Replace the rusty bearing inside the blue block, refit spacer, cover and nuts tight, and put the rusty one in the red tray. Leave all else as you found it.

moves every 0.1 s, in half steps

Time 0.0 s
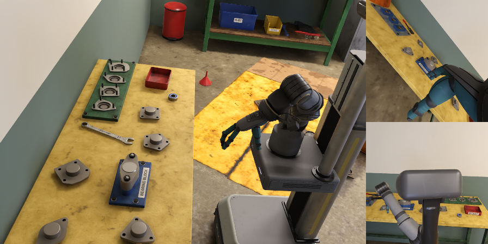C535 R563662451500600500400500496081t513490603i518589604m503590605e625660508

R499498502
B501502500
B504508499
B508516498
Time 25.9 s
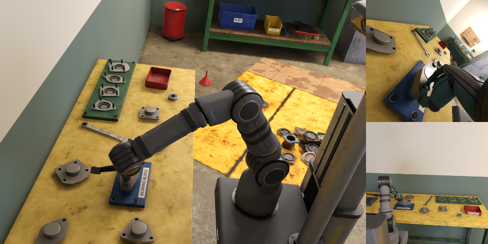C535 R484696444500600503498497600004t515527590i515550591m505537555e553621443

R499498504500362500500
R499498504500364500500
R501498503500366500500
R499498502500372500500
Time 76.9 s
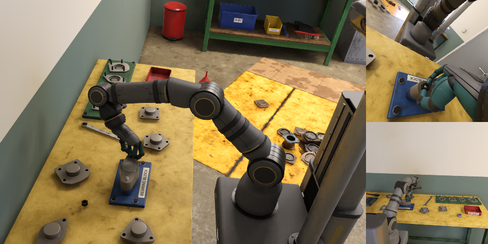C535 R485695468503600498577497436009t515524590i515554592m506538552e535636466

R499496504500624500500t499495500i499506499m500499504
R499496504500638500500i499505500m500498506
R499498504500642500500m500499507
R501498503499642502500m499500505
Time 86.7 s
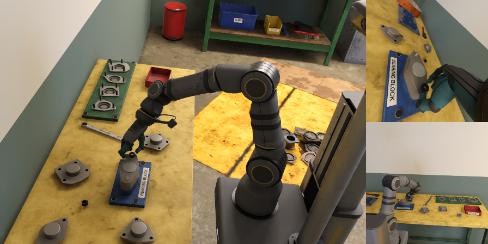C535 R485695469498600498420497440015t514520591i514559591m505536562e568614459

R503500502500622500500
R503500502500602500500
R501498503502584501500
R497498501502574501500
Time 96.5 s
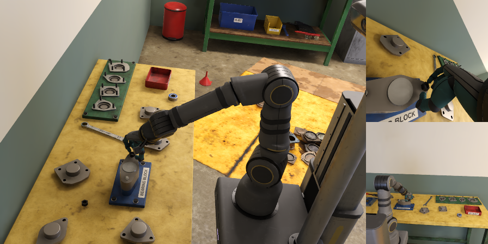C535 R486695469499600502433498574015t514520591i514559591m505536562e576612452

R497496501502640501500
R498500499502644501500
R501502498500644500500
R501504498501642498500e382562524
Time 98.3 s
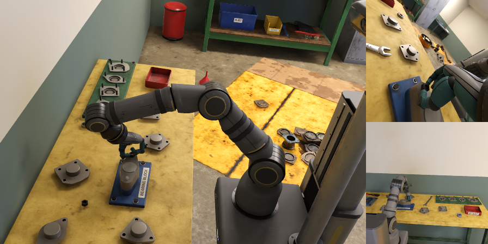C535 R486695468503600502588497547007t515525591i515552592m506536562e538631459

Rt499498500i500499500
Rt500506497i501494496m500500499
Rt501513494i502489493m500500497
Rt502516492i503486491
R499500502498490499500t502514493m500500497
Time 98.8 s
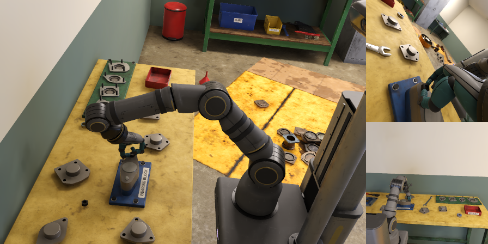C535 R486695468503600502588497547006t514525590i515551591m506536560e538631459

R499500502498454499500t502516492i503484491m500500497
R501500503500412500500
R501500503500380500500m500500497
R501500503500366500500
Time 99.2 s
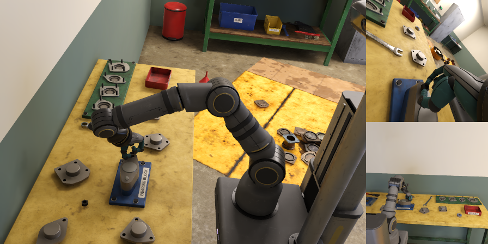C535 R486695468502600502571497570005t514526590i516551591m506536557e544626457

R501500503500364500500
R499500504500364500500m500500498
R499500502500364500500
R499500502500364500500
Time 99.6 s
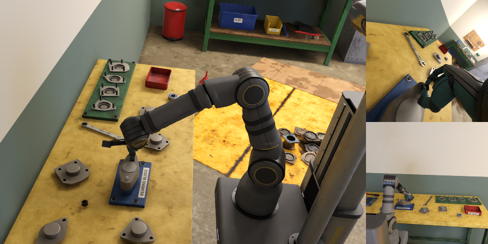C535 R486695469499600503492497600005t514526590i516551592m506536554e561616454

R499502502500366500500m500501499
R499502502500372500500
R500502500500388500500
R500502500500406500500
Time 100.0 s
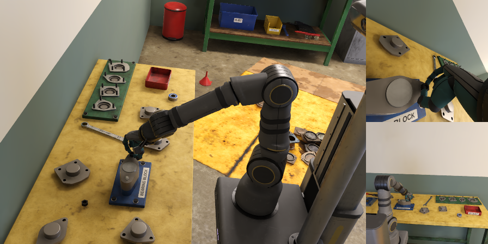C535 R485695469498600502433497574005t515526590i516551592m506537553e577612451

R500502500500422500500
R500502500500432500500
R500502500499438502500
R500502500499440502500
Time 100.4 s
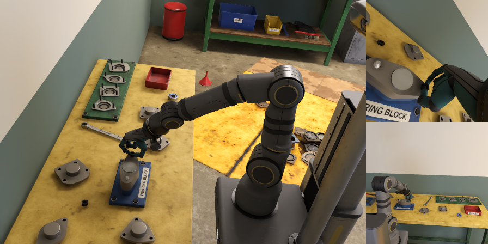C535 R485695469497600501405497532005t515527590i516552592m506537553e580612451

R500502500500440500500
R500502500500436500500
R500502500498430499500
R500502500497420501500
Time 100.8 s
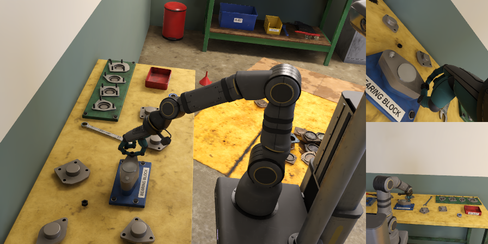C535 R485695469497600501400497502005t515527590i516552592m506537553e579612453

R498502499497402501500
R498502499497384501500
R498502496497372501500t502514493m500501499
R499502497497366501500
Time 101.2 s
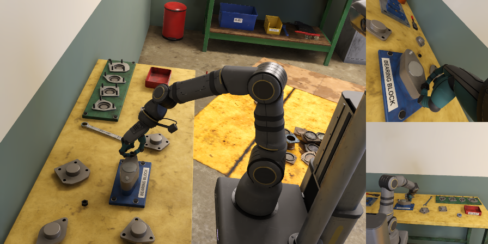C535 R485695469498600499419497441005t515527590i516552592m506538553e569614458

R499502497497364501500
R499502497497362501500i503483489
R501502498498362499500
R501502498498362499500
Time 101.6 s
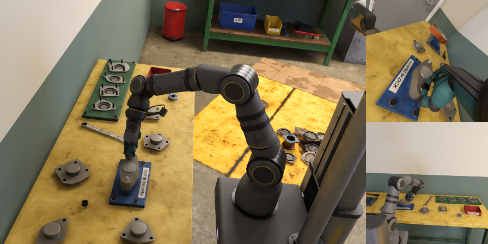C535 R484695469498600497474497404006t515527590i515552592m506538552e553622465

R501502498498362499500
R501502498498362499500
R501502498499364497500
R501502498499374497500
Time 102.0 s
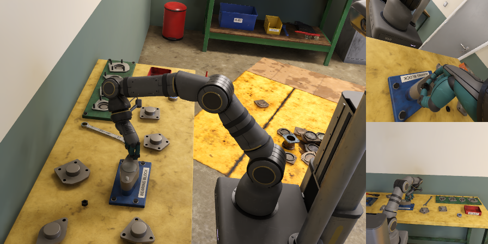C535 R485695468501600497558498418006t515526590i515552592m506538552e539632467

R503502499499412497500
R502500501499452497500
hold
hold
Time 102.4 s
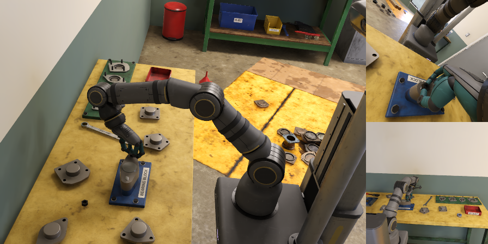C535 R485695468502600498584497446006t515526590i515551592m506538552e535636465

hold
R500494500t501514493i503485490
R502486501t501512494i503486491
R503476502498506499500t501510495i503487493
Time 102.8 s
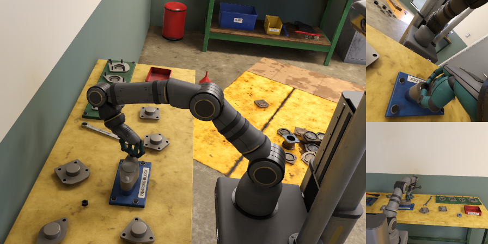C535 R485694468503600498585497447006t515526590i516551592m506538552e535636465

R508468503498514499500t500510495i501488493
R525470502500534500500t500509496
R547476502500554500500t501509496i498490494
R574484503500578500500
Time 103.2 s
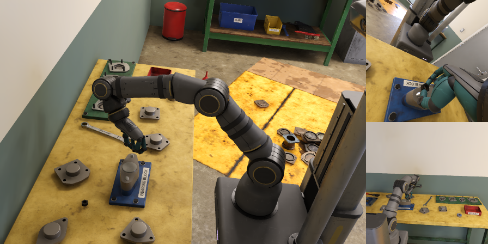C535 R488690468502600498576497435007t514525591i515550591m506538552e540631465

R592492505498594499500t501509496i502491495
R604496505498604499500
R607504505498606499500
R598528504499604497500
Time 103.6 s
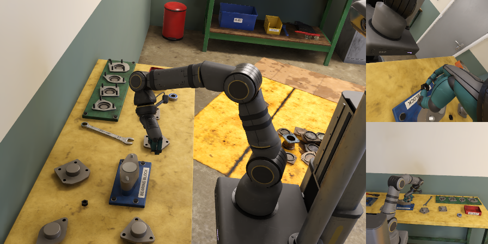C535 R502689469501600497537497407007t515525591i515550591m506538552e560618463

R582554503499596497500
R556582503499578497500
R531594501498558499500
R513588502500538500500
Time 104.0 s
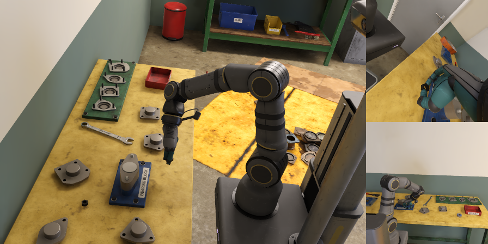C535 R514698469499600496485496401007t515525591i515550591m506538552e571613460

R504572501500524500500
R502552501501514498500
R500538500
R500530500
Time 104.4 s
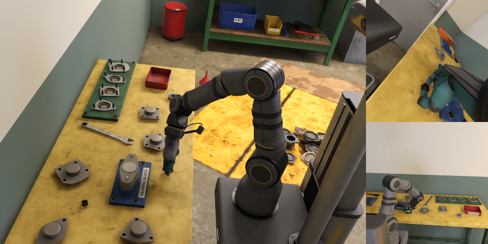C535 R515709469499600496471496404007t515525591i515550591m506538552e569614462

R498522499
R500516500
hold
hold
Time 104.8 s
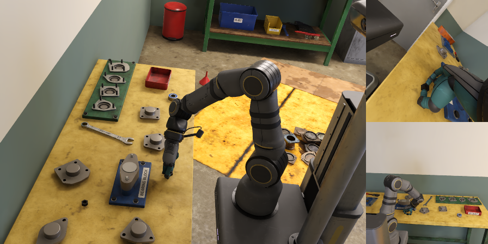C535 R515713469499600496470496405007t514525590i515551591m506538552e567615463

hold
Rt501504499i501495498
Rt501500500i500499500
R499500502500498500500t500499500i500501500
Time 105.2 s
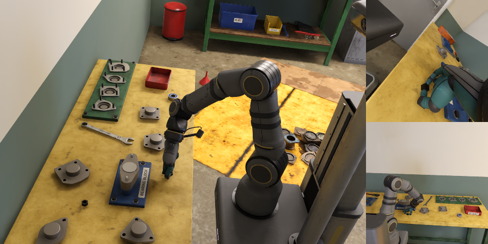C535 R515713469499600496470496405007t515525590i515551592m506538552e567615463

R499498502t500498500i500502500
R497490501499500502500t500497500i500503500
R498476499500504500500t499496500
R500450500500512500500t499494500i499507500m500499504
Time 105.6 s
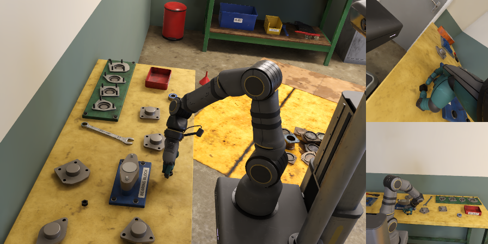C535 R515711469499600496470496405012t514521590i515554592m506538552e568615462

R499428502500520500500t500497500m500499505
R491404499500530500500t500499500m500500505
R476392494500536500500m500500505
R446402484500540500500m500500504
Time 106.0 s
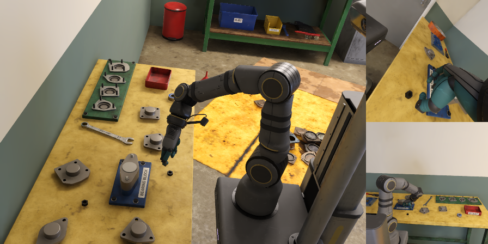C535 R513696469498600497454497411017t514519590i514560592m506537559e578612456

R416422474500540500500m500499504
R390454464498536499500
R374476459499532502500
R369492455499528502500
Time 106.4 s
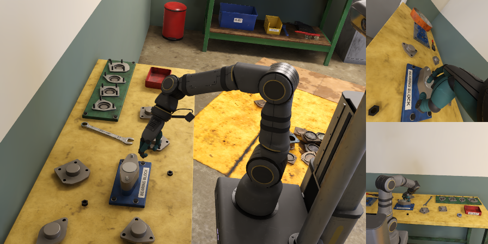C535 R496688463498600497437497422016t514519590i514560592m506537562e577612455

R371500457499532502500
R390502464500552500500
R415502473500576500500
R450500484502596501500
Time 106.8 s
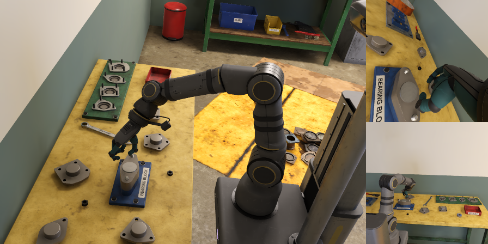C535 R480688458499600498420498440016t514519590i514560592m506537562e569614456

R483500494502606501500
R514500497501598503500
R534498499499584504500
R542498498499554504500
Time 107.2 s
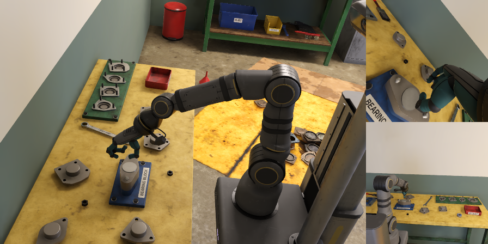C535 R481688457497600500400497496016t514519590i514560592m506537562e578612452

R536498500499530502500
R523500501500512500500
hold
hold
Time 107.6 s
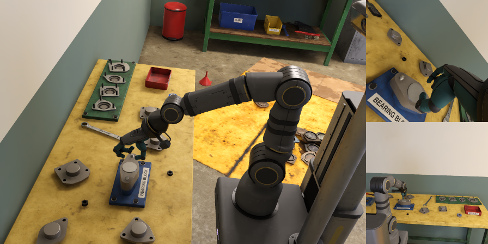C535 R484687457496600500400496504016t514519590i514560592m506537562e584612451

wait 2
Rt500499501i499501501m500500501
Rt500495507i500507508m499501510
Rt500485513i501518513m498511528
Rt502475512i505525510m499535539
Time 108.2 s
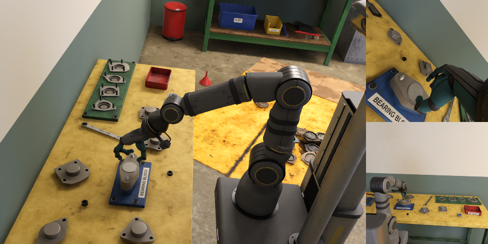C535 R484688457496600500400496504035t514510601i514573603m504541582e584612451

Rt500477506i505520504m501547531
Rt498486500i505510500m502542514
Rt498494498i503503499m501524502
Rt499497499
